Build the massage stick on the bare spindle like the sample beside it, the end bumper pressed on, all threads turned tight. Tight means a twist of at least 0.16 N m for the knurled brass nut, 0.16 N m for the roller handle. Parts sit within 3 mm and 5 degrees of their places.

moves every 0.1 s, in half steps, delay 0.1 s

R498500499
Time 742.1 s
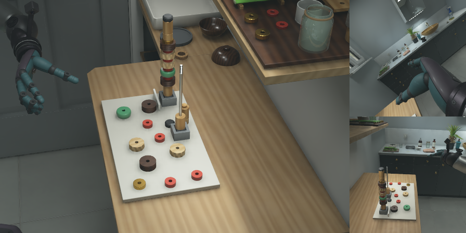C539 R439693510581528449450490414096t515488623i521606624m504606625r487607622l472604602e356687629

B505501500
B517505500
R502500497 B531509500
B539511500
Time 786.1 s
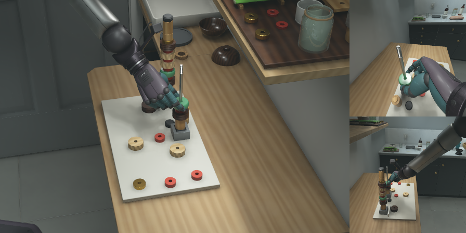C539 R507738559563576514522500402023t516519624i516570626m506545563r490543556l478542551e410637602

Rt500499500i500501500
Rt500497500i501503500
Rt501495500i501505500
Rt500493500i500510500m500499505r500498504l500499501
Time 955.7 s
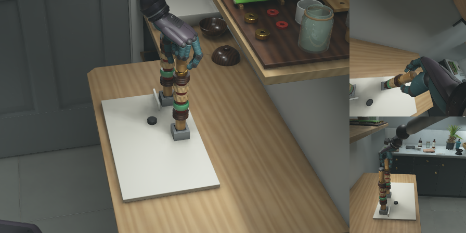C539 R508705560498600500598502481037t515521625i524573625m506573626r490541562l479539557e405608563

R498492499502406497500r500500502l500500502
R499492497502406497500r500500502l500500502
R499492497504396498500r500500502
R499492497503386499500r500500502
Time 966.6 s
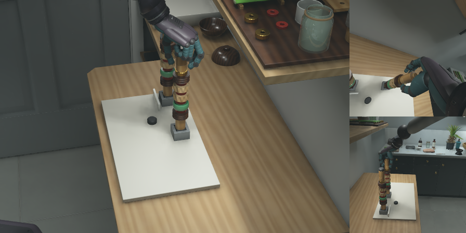C539 R508705561499600500600501496037t515521624i524573626m506573625r490541564l478540558e406607552

R499494497501400498500r500500502l501500501
R499492497503390499500r500499501
R499492497504380498500
R501490496506372499500
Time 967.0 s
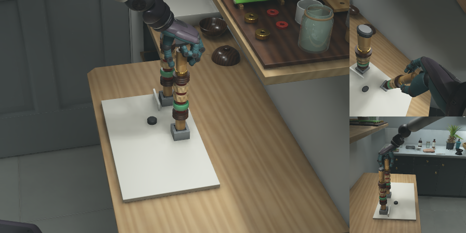C539 R508706561499600498590502544037t515521624i524573626m506573625r490541566l479539559e410610532

R499492494506366499500
R499494494504364501500
R497498493504390501500
R497500493504432501500
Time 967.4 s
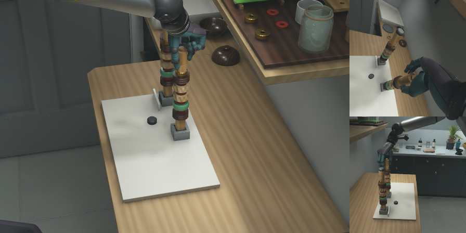C539 R509704561500600498537501593037t515521624i524573626m506573625r490540566l479539559e420627513

hold
R495498497502490501500
hold
hold
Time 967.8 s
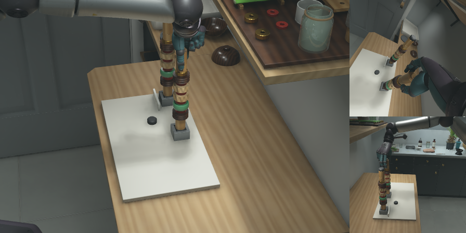C539 R509704560501600500508500600037t515521624i524573626m506573625r490540566l479539559e425635513

Rt500507500i500491500m500493500
Rt500512500i500487500m500488500
Rt500511500i500493499m500489500
Rt500498500i500497499m500495500
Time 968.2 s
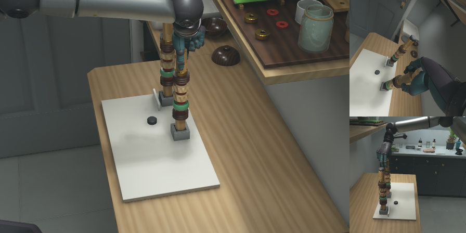C539 R509704560500600500508500600024t515527625i524566626m507566625r490540566l479539559e426635513

Rt500506498i499495499m500498499
Rt501516495i499491498m499495497r500501498l500500498
Rt502525492i498488497m499492496r500500497
Rt503525492i498488496m499491496r500500497l501500497
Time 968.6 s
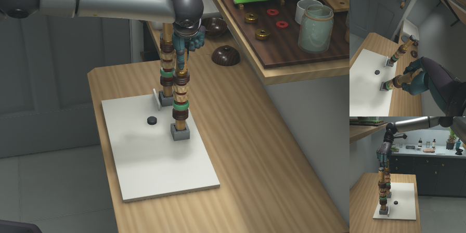C539 R509704560500600500508500600021t515527624i524563626m506563625r490540565l479539558e426635513

R498498499500510500500i498487496m500490496r500500497
R497498501500548500500r500500497l501500498
R497498501498590499500r500500497l500500498
R496498499500620500500r500500497l500500498e423392535
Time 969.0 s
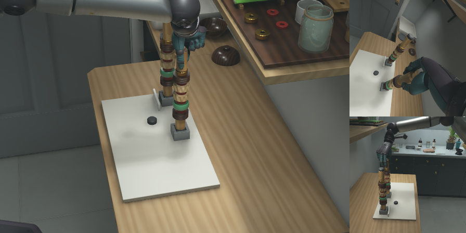C539 R509704561500600500522500598020t514528624i525563626m506563625r490540561l479540555e424633512

R495500497500632500500
R497500498500630500500r500501497l500501498
R498500496499624497500
R498500496499614497500
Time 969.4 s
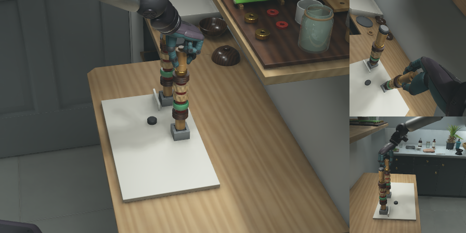C539 R508705561499600500580501559020t514528624i525562626m506563625r490541558l479540553e412616521

R498500496499606497500r499501499l500501499
R498500499499598497500
R498500499498596499500
R497498501498596499500t505524492r500502499l500501499
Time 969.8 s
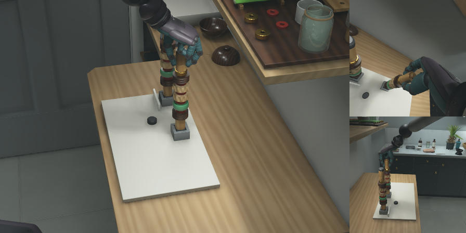C539 R508705560499600501600501497020t514528624i525562626m506563625r490541557l478541552e406607553

R497498501498600499500
R497498501498612499500
R499498502498624499500
R499496502496634499500
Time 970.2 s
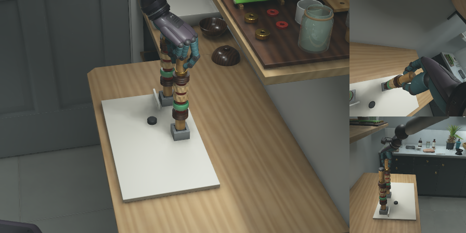C539 R508705560499600502585502448020t514528624i525562626m506563625r490543556l478542551e405611573

R498496503496634499500
R498496503496600499500
R495498504
hold
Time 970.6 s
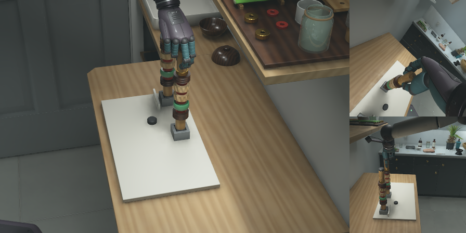C539 R509705560501600500535500406020t514528624i525562626m506563625r490543556l478542551e410626590

R494498501499508502500t506524492
hold
R498498499
hold
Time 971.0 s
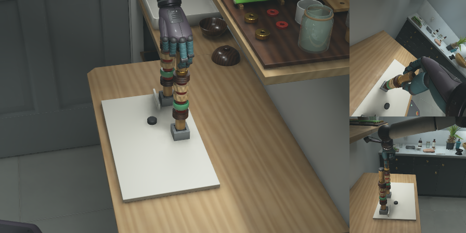C539 R508705561500600500529500404020t515528624i525563626m506563625r490543556l478542551e412629592

R498498499500496500500t502514497i498493498m500494498
R497498498501492498500t500501500i500499500m500499500
R497498498501470498500t500498500i500502500m500502500
R498498496502432501500t500497500i500504500m500504500
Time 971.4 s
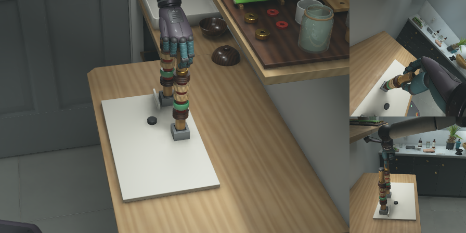C539 R509705561500600500534500406023t516526625i525564626m507564625r490543556l478542551e411627591

R498498496500396500500t500493499i500510499m500509499r500499502l500499501
R497500498500374500500i499509499m500509499r500498504l500499502
R496500499501372498500t500497500i499505500m500505500r500497505l501498505
R496498499501382498500t499500500r500499506l501499503
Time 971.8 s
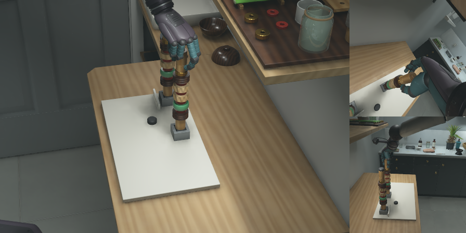C539 R509705560499600500577501437038t516520624i524573625m507573625r490541559l478541552e406618584

R497496501499392497500i500499500l501499505
R497494501499400497500t500501500m500499500r500500504l500499504
R497494501499404497500t500501500r500500502
R498492499502406497500r500500502
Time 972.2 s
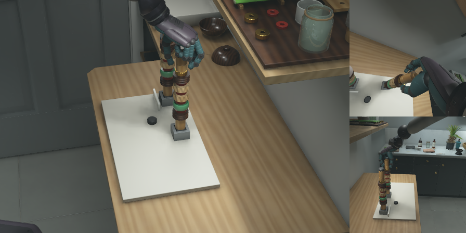C539 R508706561498600499600502500037t515521624i524572625m507572625r490540565l478539559e406607554

R499492497502402497500r500500501l501500501
R499492497504392498500
R499490497504382498500
R501490496506372499500
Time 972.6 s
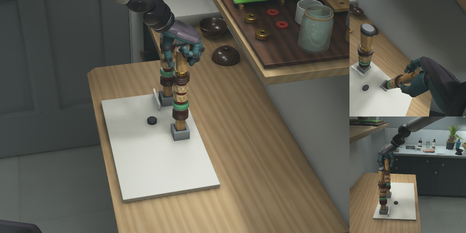C539 R508706561499600498588502548036t515521624i524572625m507572625r490540566l479539559e409610533

R501490496506366499500
R499494494504364501500
R497498493504384501500
R497500493503424499500
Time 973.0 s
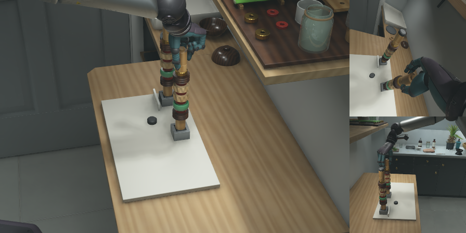C539 R509704561500600499532501595036t515521624i524572625m507572625r490540566l479539559e419626514

R496500495502462501500
hold
hold
hold
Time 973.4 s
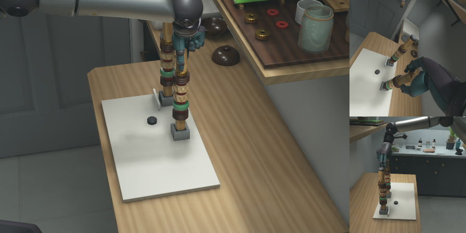C539 R509705560500600500508500600036t515521624i524572625m507572625r490540566l479539559e425634513

Rt500504500i500495500m500496500
Rt500512500i500488500m500488500
Ri500488500m500488500
Rt500502499i499498499m500499499
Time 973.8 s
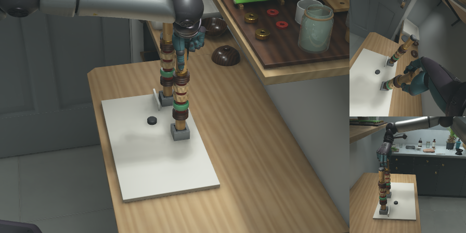C539 R509705560500600500508500600022t515527625i524564626m507564626r490540566l479539559e426635513

Rt502515495i498495497m499496497r500500498l500500499
Rt503530488i498488495m499490494r500500497l500500497
R497498501501504498500t504536484i498483494m499485493r500500497
R497496501501538498500t504533485r500500497l501500497
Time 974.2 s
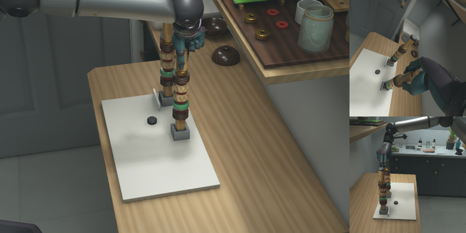C539 R509705560500600500508500600019t515530623i524565625m506565624r490540563l479539557e426635513

R497496501500580500500t504534485i497480493m499483493r500500497
R497498498500614500500r500500497l501501498
R496498499500628500500r500500497l500500498
R497500498501630498500l500500498
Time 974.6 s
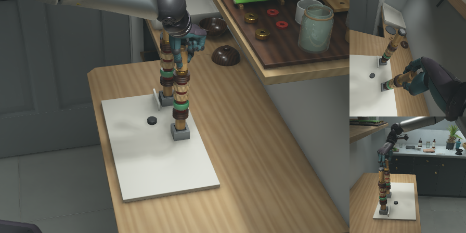C539 R509705561499600499557501582018t513531623i525564625m505563624r490540560l479540554e416621516

R497500498501628498500r500501497l500500498
R497500498499618497500
R497498498499608497500t507534484l500501499
R498498499499598497500
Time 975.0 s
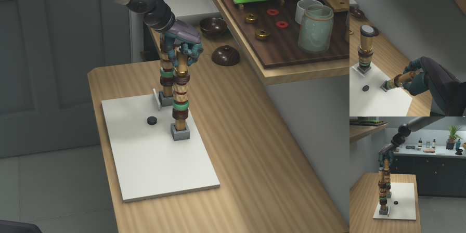C539 R508705561499600500594501534018t513531623i525563625m505563624r490541557l479540552e409610531

R498498499501594498500t508534484r499501499l500501499
R498498499498594499500
R498498499498598499500
R500498500497608501500r500501499l500501500
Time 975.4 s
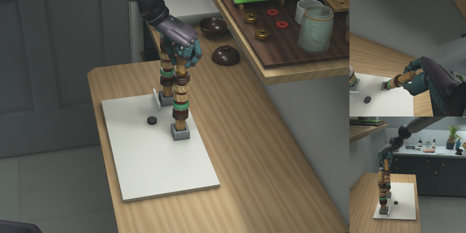C539 R508705560499600501597501474018t513531623i525564625m505563624r490542556l478541551e405608565

R500496500497620501500
R499496502496620499500
R498496503496612499500t508534484i495480492r500501500
R496496502496594499500
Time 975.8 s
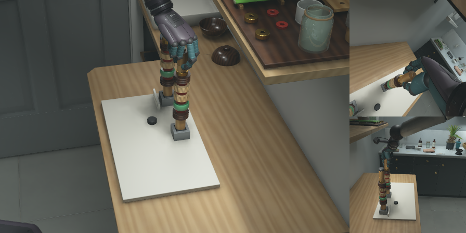C539 R509705560500600501561501421018t513531623i525564625m505564624r490543556l478542551e407620586

R497496501497576501500
R496496499498550499500
R496496499500528500500
Rt513534484m501483492
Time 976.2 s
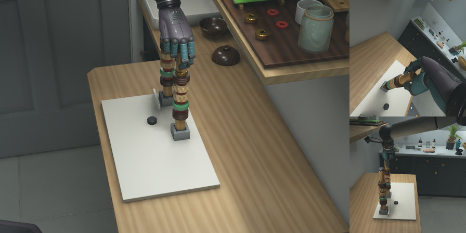C539 R509705560501600500532500405018t509531623i524563625m505564625r490543556l478542551e411627591

hold
hold
Rt514535484
hold
hold
R498494496t515535484
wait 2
R497494498500510500500
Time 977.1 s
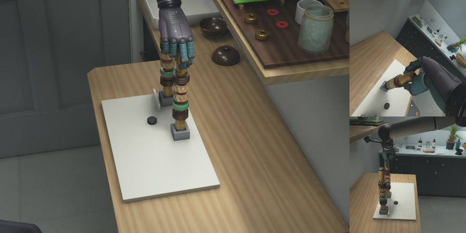C539 R509705560500600500530500405018t511530623i524563625m507564625r490543556l478542551e412628591

R498494499500518500500t516536483
R498494499500524500500
R498494499500524500500
hold
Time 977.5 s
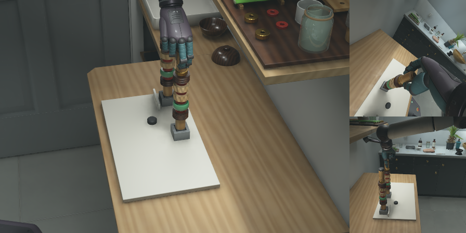C539 R509705560500600500522500402018t511530623i524563625m507564625r490543556l478542551e413630591

R497494498500510500500
hold
Rt517536483i496480492
hold
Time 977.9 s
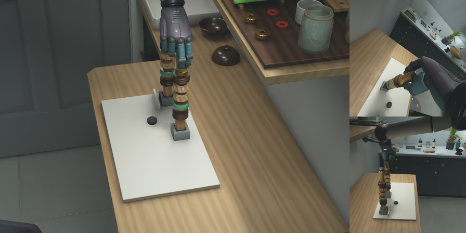C539 R509705560500600500517500401018t511530623i524563625m507564625r490543556l478542551e414632592

hold
Rt509519494i498489497m499491497
Rt499500500i500499500m500499500
Rt500498500i500502500m500502500
Rt500497500i500504500m500504500
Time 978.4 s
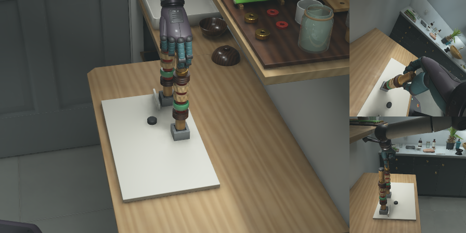C539 R509704560500600500516500401023t511527624i525565626m507565625r490543556l478542551e415632592

Rt501490500i500510500m500511500r500499502l500499501
Rt503484500i499516500m500516500r500500504l501498505
Rt503488500i499511500m500510500r500499504l500499503
Rt502495500l501498503
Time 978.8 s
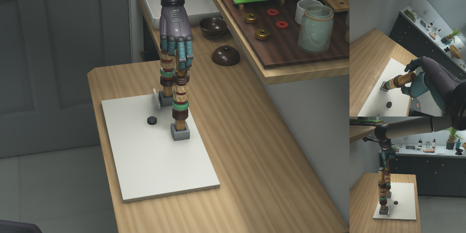C539 R509704560500600500516500401048t513516624i524578626m507579625r490543559l478540554e415632591

Rr500497504l501498503
Rr500498504
R495498497r500499504
R492498497500498500500l500500501
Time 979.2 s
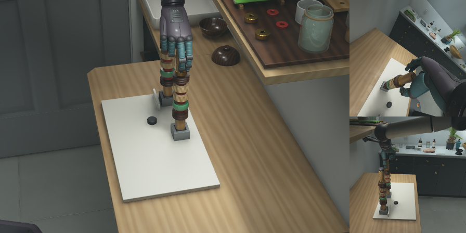C539 R509704560500600500516500401052t515513624i524580626m507580625r490540564l479538558e415632591

R483498496500492500500r500500502l500500501
R472498495500482500500
R458500491501472498500l500501501
R444502491501462498500
